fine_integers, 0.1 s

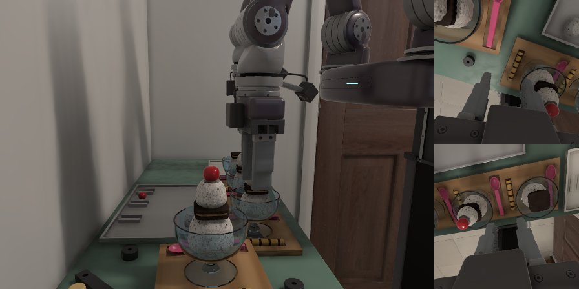R 354 -59 179, 0 1 -100, 0 -100 -1, 31. L 371 240 139, 0 1 -100, 15 -99 -1, 46. Base. Camera 448 701 272, -3 -98 -18, -100 3 1
35449,-5949,17937,-31322,-51,8,3055,37131,24018,13857,-31264,-2370,9,4568,0,0,0

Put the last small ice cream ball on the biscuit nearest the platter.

34964,-12397,17661,-31411,-46,44,3055,40796,19331,11968,-31167,-4012,-51,4568,-11,-3,-3
